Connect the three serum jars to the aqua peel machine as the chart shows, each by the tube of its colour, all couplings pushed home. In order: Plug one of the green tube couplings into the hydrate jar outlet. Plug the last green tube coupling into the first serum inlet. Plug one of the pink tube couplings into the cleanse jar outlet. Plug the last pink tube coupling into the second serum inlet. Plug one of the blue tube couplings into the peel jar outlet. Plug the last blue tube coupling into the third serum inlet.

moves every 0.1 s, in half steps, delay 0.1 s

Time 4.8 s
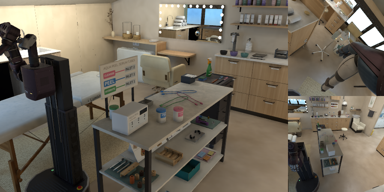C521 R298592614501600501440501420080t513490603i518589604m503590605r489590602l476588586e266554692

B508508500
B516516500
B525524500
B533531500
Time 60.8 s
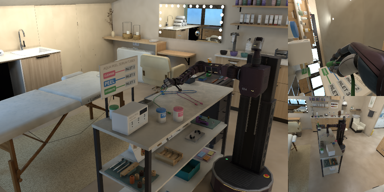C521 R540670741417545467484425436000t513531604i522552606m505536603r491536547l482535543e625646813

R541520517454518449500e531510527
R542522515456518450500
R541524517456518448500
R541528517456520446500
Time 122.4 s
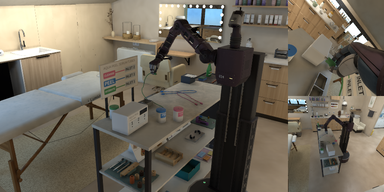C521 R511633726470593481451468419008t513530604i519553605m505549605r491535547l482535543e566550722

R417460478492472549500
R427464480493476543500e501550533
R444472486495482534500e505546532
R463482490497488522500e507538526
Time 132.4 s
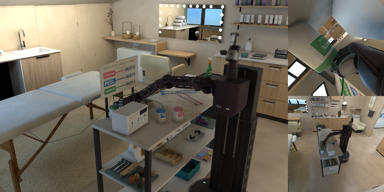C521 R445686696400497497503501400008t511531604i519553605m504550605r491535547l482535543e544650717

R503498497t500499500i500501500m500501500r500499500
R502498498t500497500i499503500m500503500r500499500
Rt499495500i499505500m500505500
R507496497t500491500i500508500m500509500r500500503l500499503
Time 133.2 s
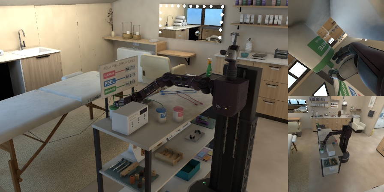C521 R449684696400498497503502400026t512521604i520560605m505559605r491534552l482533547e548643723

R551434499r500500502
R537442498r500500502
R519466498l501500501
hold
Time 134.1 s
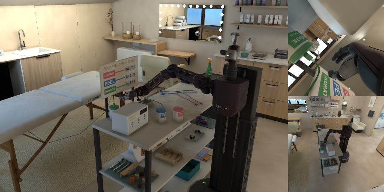C521 R458672696400498497503502400026t512520604i520558605m505559605r491534556l482533550e556633729

R500472498e500478500
R501458496e500464500
R503448497e500456500
R502452498e500458500
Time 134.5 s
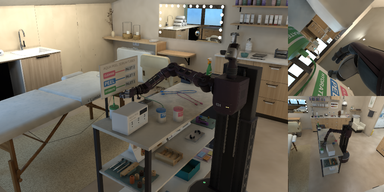C521 R458665696400498497503502400026t512520604i520558605m505559605r491534556l482533550e556626729

R502456498e500460500
R500456498e498460500
R500452498e498454500
R500452498e497452497
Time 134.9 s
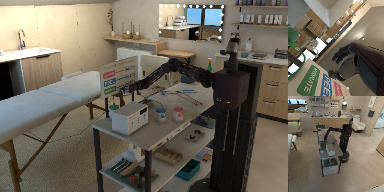C521 R458656696400498497503502400026t512520604i520558605m505559605r491534556l482533550e557618730

R502450498e498452498
R503458497e498460500
R502456498e498460500
R500454498e498456500
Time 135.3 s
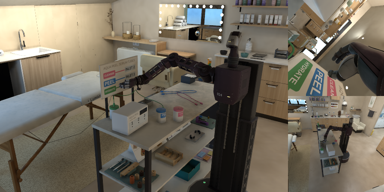C521 R458648696400498497503502400026t512520604i520558605m505559605r491534556l482533550e557609730

R500450498e498452498
R501452496e498456498
R503460497e498462500
R502466498e497464497
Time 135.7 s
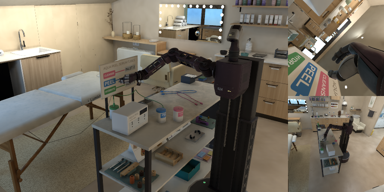C521 R458639696400498497503502400026t512520604i520558605m505559605r491534556l482533550e556600730

R502476498e493470496
hold
R501496496
hold
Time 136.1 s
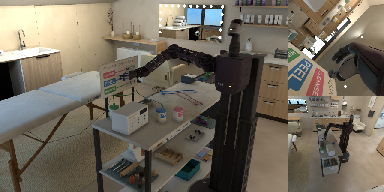C521 R458635696400498497503502400026t512520604i520558605m505559605r491534556l482533550e556596729

hold
hold
R513506505498500498500
R528516514497500495500
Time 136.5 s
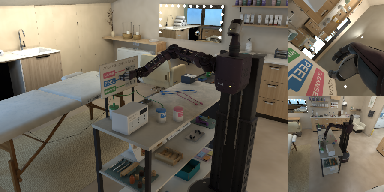C521 R458635697400499497503501400026t512520604i520558605m505559605r491534556l482533550e556596729

R551534529494500489500
R569546541492502482500
R583556550487502475500
R589560554482504468500
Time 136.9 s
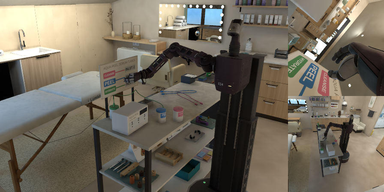C521 R473646706401512498501494400026t512520604i520558605m505559605r491534556l482533550e561591732

R589562554480506459500
R588564556477510452500
R588562556474514448500
R587560553471516445500
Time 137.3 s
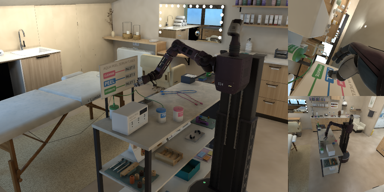C521 R488658716408539500492481402026t512520604i520558605m505559605r491534556l482533550e565587734

R583558550469520442500
R579556550471526443500
R575554549473532443500
R570552546473534445500
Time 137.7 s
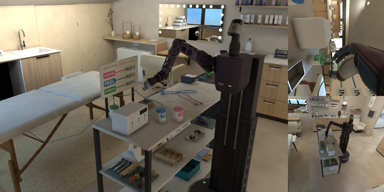C521 R507672728433575503462469413026t512520604i520558605m505559605r491534556l482533550e565584734

R567550543474538448500
R565550542476542450500
R563548540478546450500
R561548540479548453500
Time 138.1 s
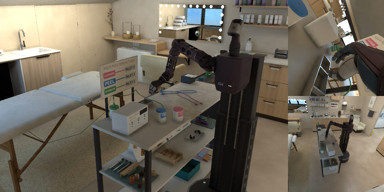C521 R520682737464593503429474434026t512520604i520558605m505559605r491534556l482533550e564585733

R558546537483552457500
R557546539484556460500
R554542534487554465500
R549538531493552468500
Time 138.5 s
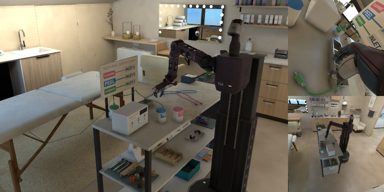C521 R531691744488599501408489463026t512520604i520558605m505559605r491534556l482533550e562588732

R536528522497540477500
R524518513497528485500
R513508505500514492500
R506502501
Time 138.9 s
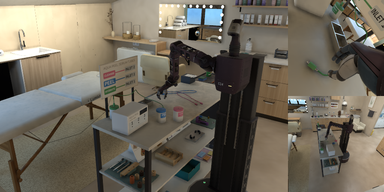C521 R537695747500600500401500484026t512520604i520558605m505559605r491534556l482533550e561589732

hold
hold
R498498498500500500500
hold
R502506492
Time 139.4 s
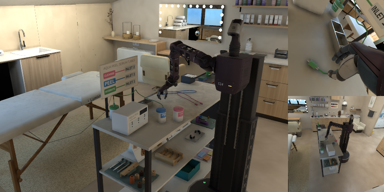C521 R537695747501600500401501484026t512520604i520558605m505559605r491534556l482533550e561589732

R503518484
R505536475e476538489
R505554466e461560480
R507562467e462566478
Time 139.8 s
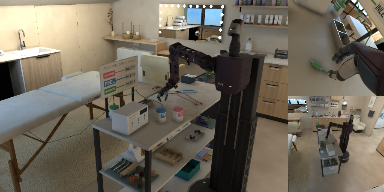C521 R538702744500600500401500484026t512520604i520558605m505559605r491534556l482533550e557595730

R505558477500502500500e470566479
R503542486
R503530495500500500500
R501516496t501502500i500498500m500499500
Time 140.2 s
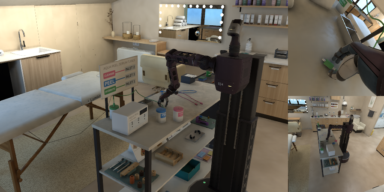C521 R538711741500600499401500485026t512520604i520558605m505559605r491534556l482533550e552605727

Rt501508499i500495499m500496499r500500499l501500499
R500500498t501503500i500498500m500498500r500500499l501500500
Rt501510498i500495499m500495499r500500498l500500498
Rt500501501i500496501m500496501r500500501l500500501
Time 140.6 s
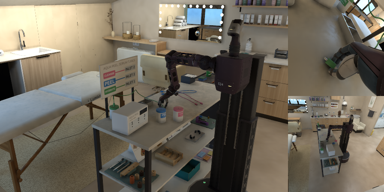C521 R538712741500600499401500485014t513527603i520554605m505555605r492534554l482533549e552606727

Rt500501501i500496500m500496500r500500501l500500501
Rt499495501i500501500m500496500
Rm500495500
Rt500497500
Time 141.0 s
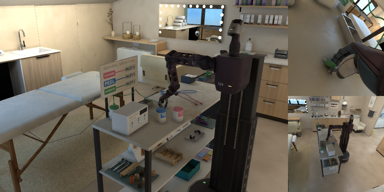C521 R538712741500600499401500485015t512524604i520553605m505550605r492534556l482533550e552606727

Rm500496500
Ri500501500m500495500
Rm500495500
Rm500495500
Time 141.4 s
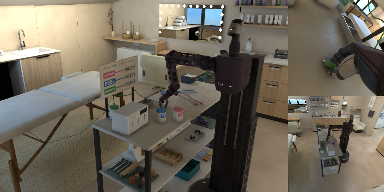C521 R538712741500600499401500485015t513523604i520555605m505545606r492534556l482533550e552606727

Rt501508498i500497499m500498498r500500499l500500499
Rt501514496i499494498m500497497r500500497l500500498
Rt501517495i499493498m499496496l501500498
R500494498t500513496m499493496l501500498
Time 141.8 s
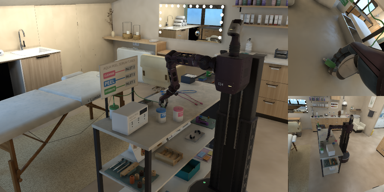C521 R538712741500600499401500485009t514527603i519551604m505546605r492534553l482533549e552606727

R500486498i500495499m499491496r500500498l501501498
R500468498m500491496r500500498
R501444496t500512497r500500498l500500498
R501420496t500514496i499494499m500491496r500500498l500500498
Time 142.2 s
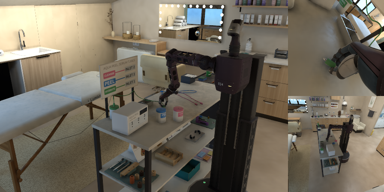C521 R538704741500600500401500485008t513527604i520550604m506545605r492533551l482533546e554600728

R500400498i499494498m499490495r500500498
R500412498t500517494i499493498m498489494r500500498l500500498e521416496
R501450496t501518493r500501498e509456494
Rt502520493i499492498m499489495l500501498
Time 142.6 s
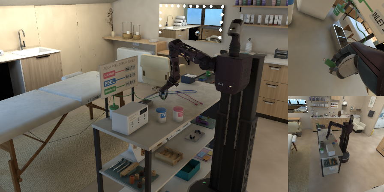C521 R539691741500600500401500485007t513528604i520550605m503545605r492534549l482533544e558584728

hold
Rr500501499
Rt502520493i498491497m499488494l500501499
R501496496498500500500
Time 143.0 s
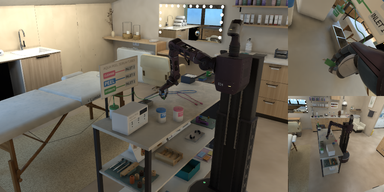C521 R538691741501600499401500485006t514529604i520551605m503544606r492535548l482535543e558584728

R500488492494496499500
R499476487491490496500t501520492i499490496r500501499
R501456478484478490500
R501438467476470487500
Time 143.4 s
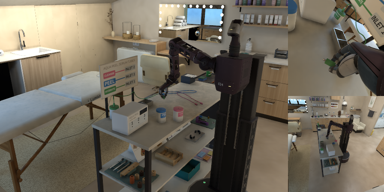C521 R538687738504600493403502477005t513529604i520551605m501543605r492536547l482535542e559580727

R501420457468460485500
R502408453465452482500
R501406455470446485500
R498410461477444493500
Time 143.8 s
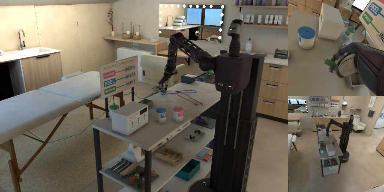C521 R539670730519595477414504448005t513529604i520551605m501543605r492536547l482535542e559571722

R495416468489442506500
R490422478499440516500
R487426485505438526500
R486430489508438530500
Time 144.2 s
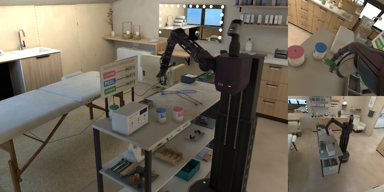C521 R537654726519597483442497419005t513529604i520551605m501543605r492536547l482535542e561563717

R486432489509438533500e534460493
R488434491511438533500e538462496
R487434493511438533500
R487434493511438533500
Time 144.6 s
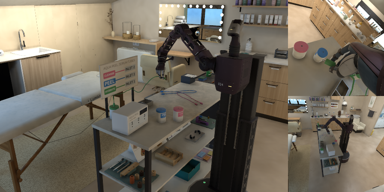C521 R534641725501600495483495402005t513529604i520551605m501543605r492536547l482535542e568554715

R487434493509440533500
R487436493509440533500
R489444494508448528500
R491452494509456524500e533488509
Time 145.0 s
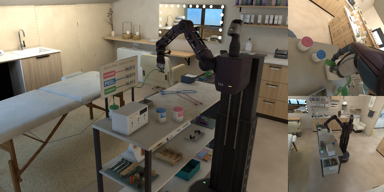C521 R531629724480598498523502403005t513529604i520551605m501543605r492536547l482535542e574548713

R493466496506468518500e530496515
R497476497504478511500
R498488498
R499496496502496502500
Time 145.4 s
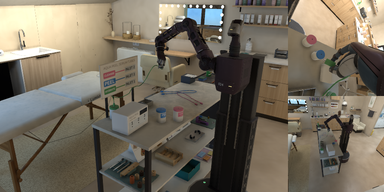C521 R529623724472596497539508408005t513529604i520551605m501543605r492536547l482535542e578547714

R499500496
hold
hold
hold
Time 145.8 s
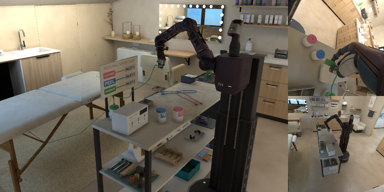C521 R529623724472596497539509408005t513529604i520551605m501543605r492536547l482535542e578547714

hold
hold
hold
hold
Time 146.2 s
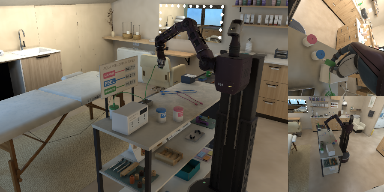C521 R529623724472596497539509408005t513530604i520551605m501542605r492536547l482535542e578547714

hold
hold
hold
hold
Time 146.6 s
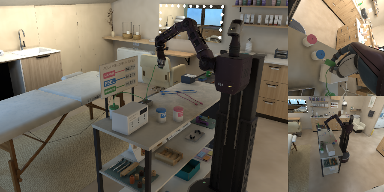C521 R529623724472596497539509408005t513530604i520551605m501542605r492536547l482535542e578547714

hold
hold
hold
hold
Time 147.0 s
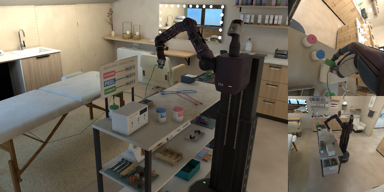C521 R529623724472596497539509408005t513530604i520551605m501542605r492536547l482535542e578547714

hold
hold
hold
hold
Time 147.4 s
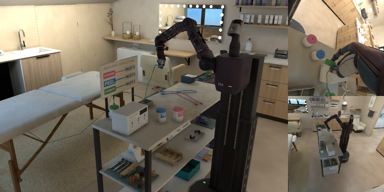C521 R529623724472596497539509408005t513530604i520551605m501542605r492536547l482535542e578547714

hold
hold
hold
hold
hold
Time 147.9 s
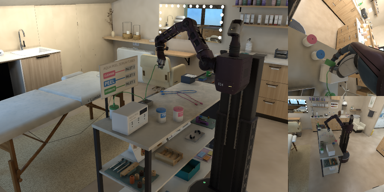C521 R529623724472596497539509408005t513530604i520551605m501542605r492536547l482535542e578547714

hold
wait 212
B502503499
B506510496
B513521493
